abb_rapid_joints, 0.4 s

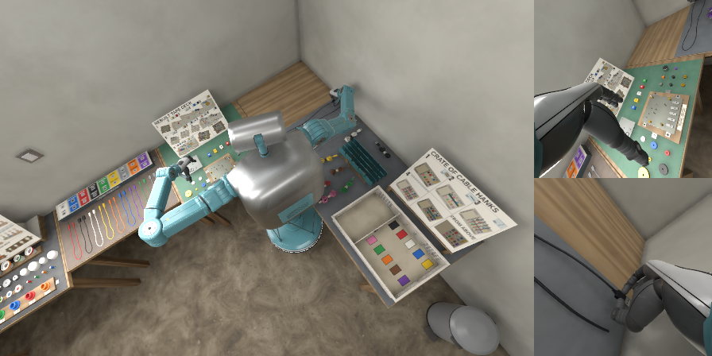R joints 11 48 14 49 68 -45 -48, 405 -662 30, 1 -9 -100, 100 -7 2, 4, tips 18 33 106, 18 59 108, 6 44 63. L joints 44 106 -46 133 98 -41 -3, 349 345 307, 0 0 -100, -83 56 0, 96, tips 15 12 123, 21 -106 124, 4 -106 125. Torso joints 377. Base. Camera -440 107 1450, 41 -6 -91, -51 -84 -17
T_ROB_R: MoveAbsJ [11.5,47.9,14.2,49.1,68.4,-45.5,-48.2], vmax, fine, tool0;
T_ROB_R: g_MoveTo 3.9;
T_ROB_R: Set_thumb [18.2,32.8,106.3];
T_ROB_R: Set_index [18.2,59.2,108.2];
T_ROB_R: Set_middle [6.2,44.4,62.6];
T_ROB_L: MoveAbsJ [44.5,106.1,-45.7,133.3,98.0,-41.2,-3.4], vmax, fine, tool0;
T_ROB_L: g_MoveTo 96.0;
T_ROB_L: Set_thumb [15.2,12.0,123.1];
T_ROB_L: Set_index [21.2,-105.7,124.2];
T_ROB_L: Set_middle [4.1,-106.2,125.3];
Set_torso [377.0];
Set_base [0.0,0.0,0.0];

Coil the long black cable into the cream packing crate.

T_ROB_R: MoveAbsJ [-1.1,48.6,18.1,77.4,56.9,-42.6,-29.9], vmax, fine, tool0;
T_ROB_R: g_MoveTo 0.0;
T_ROB_R: Set_thumb [18.5,37.4,104.3];
T_ROB_R: Set_index [19.1,54.5,105.4];
T_ROB_R: Set_middle [6.2,44.4,62.5];
Set_base [-0.1,0.1,0.0];
